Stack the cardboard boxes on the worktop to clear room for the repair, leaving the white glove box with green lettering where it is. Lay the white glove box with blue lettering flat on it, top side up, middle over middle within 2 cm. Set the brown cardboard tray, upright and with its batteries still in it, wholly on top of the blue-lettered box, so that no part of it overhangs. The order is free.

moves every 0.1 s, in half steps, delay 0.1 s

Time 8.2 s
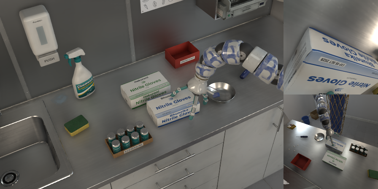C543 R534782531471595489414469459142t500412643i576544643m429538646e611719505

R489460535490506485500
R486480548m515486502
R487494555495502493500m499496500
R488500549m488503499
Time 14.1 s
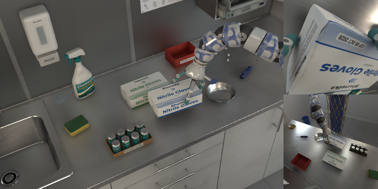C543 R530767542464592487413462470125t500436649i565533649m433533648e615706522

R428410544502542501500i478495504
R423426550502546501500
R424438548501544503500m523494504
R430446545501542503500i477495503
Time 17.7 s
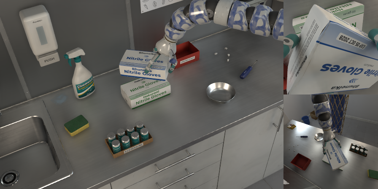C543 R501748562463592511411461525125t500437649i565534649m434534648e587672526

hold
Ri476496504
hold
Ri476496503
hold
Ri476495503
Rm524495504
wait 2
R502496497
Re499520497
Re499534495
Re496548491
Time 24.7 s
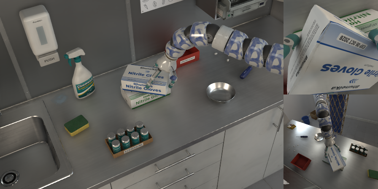C543 R501770561462592511411461525125t500437650i565535649m434535648e586703522

hold
R501498498i475496503
R501500498
R501502498
R502504497499500502500m525496504
R501496498501500503500
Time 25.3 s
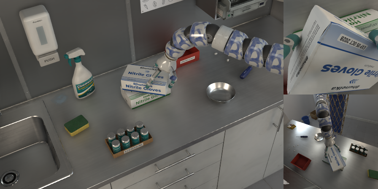C543 R501770561462592511411461525125t500438650i565536648m433536648e586703522

Rm525496504
R501494498502500501500
hold
hold
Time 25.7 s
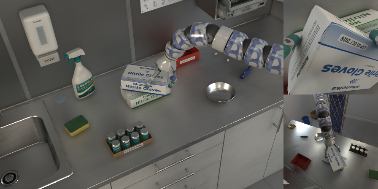C543 R501770561462592511411461525125t500438650i565536648m433536648e586703521

hold
R502496497499500502500i479495504m521495504
R501496498497500501500t500502500i491498502m509498502
Rt500499500i501500500m499500500
Rt500497500i502502500m498501500
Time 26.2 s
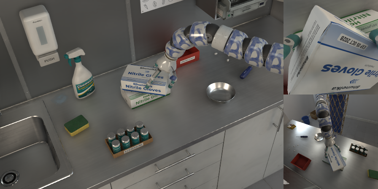C543 R501770561463592510411462525127t500437650i567536648m432536648e586702522

Rt500495500i503503499m496502499
Rt500481496i511509493m488509492
R501496498t500480495i513511491m487510491
Rt500484495m492507494
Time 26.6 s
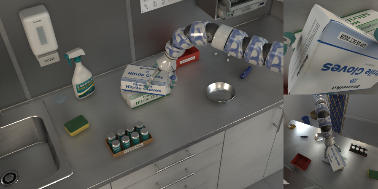C543 R501770562462592510411461525142t500421647i576543643m423543643e586702522

Rt500490496i502502499m500501500
Ri497499502
Rm503499502
hold
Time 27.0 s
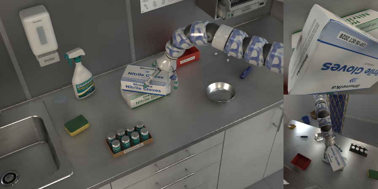C543 R501770561462592510411461525142t500411643i577545642m423544642e586702522

R500498496
hold
hold
hold
R505466499
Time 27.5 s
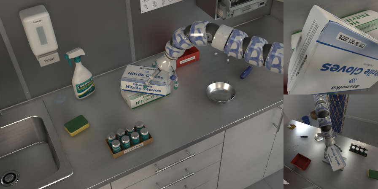C543 R501770561462592510411461525142t500411643i577545642m423545642e586702522

R508430498503500499500t500504502i495497503m505497503
R510396494t500501500i501500500m499500500
R505384484501502503500t500504501i496497502m504498502
R486406460493506508500t500499499i501500499m499501499
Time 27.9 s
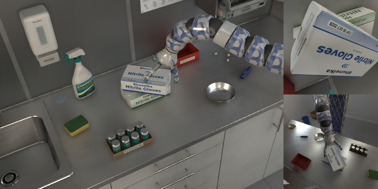C543 R502758561462592511411461525142t500413644i575544644m424543643e587701521

R466434432487508515500
R447474407481510521500i502501499
R441500394477510524500
R442518388473510523500t500499500
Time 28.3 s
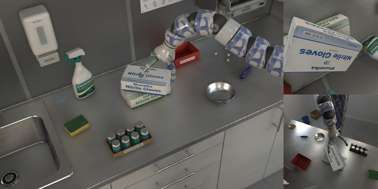C543 R494748547453588505418454534142t500413643i576544643m424544643e586701516

R446528386471508522500
R453536385467508520500
R459544386466508519500e504576472
R466548386463506516500e504576472
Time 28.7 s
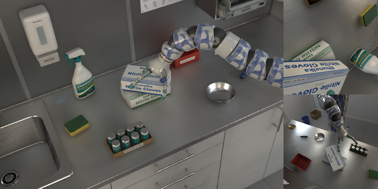C543 R487753530444583494424452545142t500412643i576544643m424544643e586709511

R472546389464504514500
R481546397464502510500
R490550404465502508500
R497546417469502505500
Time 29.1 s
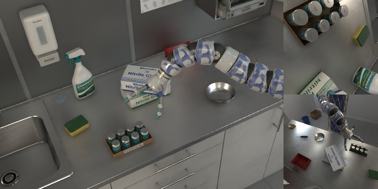C543 R482762509438575477429459558142t500412643i576544643m424544643e587723506

R498536432476502505500
R500520456485500503500
hold
R503504495
